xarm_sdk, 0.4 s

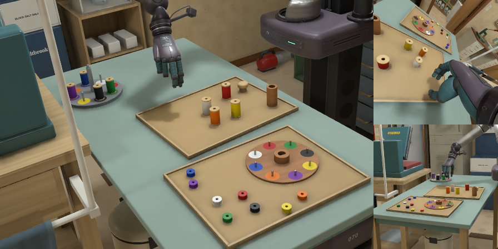R 494 -40 884, 0 0 -100, 28 96 0, 36, tips 14 21 124, 24 72 126, 6 72 126, -10 40 66, -21 39 59. Base. Camera 1058 1156 1501, -38 -77 -51, -87 49 -10
arm.set_servo_cartesian([494.1, -40.2, 883.8, -179.9, 0.2, 163.8])
arm.set_gripper_position(320)
arm.move_thumb(14.4, 21.2, 124.0)
arm.move_index(23.7, 72.4, 125.7)
arm.move_middle(6.1, 72.3, 125.6)
arm.move_ring(-9.5, 40.3, 66.2)
arm.move_little(-21.3, 38.6, 59.1)
base.move(0.0, 0.0, 0.0)

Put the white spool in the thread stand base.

arm.set_servo_cartesian([447.0, 41.6, 869.1, -180.2, 0.0, 164.5])
arm.set_gripper_position(321)
arm.move_thumb(14.6, 20.8, 124.0)
arm.move_index(23.7, 72.3, 125.7)
arm.move_middle(6.1, 72.3, 125.7)
arm.move_ring(-9.5, 40.4, 66.5)
arm.move_little(-20.8, 38.7, 59.1)
base.move(0.0, 0.2, 0.0)
